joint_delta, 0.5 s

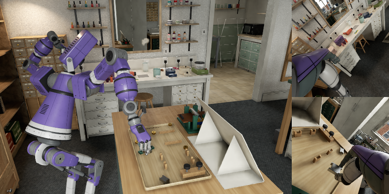R joints 29 137 -113 108 123 9 75, -83 -674 935, 0 -1 -100, -46 -89 1, 8, tips 15 31 124, 15 64 125, 6 44 63, -10 43 56. L joints 146 77 -62 112 84 -114 47, 403 381 1205, 0 0 -100, -94 -34 0, 96, tips 15 12 123, 21 -106 124, 4 -106 125, -13 -107 122. Torso joints 374. Base. Camera -844 -1135 1580, 80 47 -37, 50 -87 -2

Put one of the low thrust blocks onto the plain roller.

R498501501502501501500492t505539480i509458477m500500500r500500500 L499500499499499501499500 B463448569
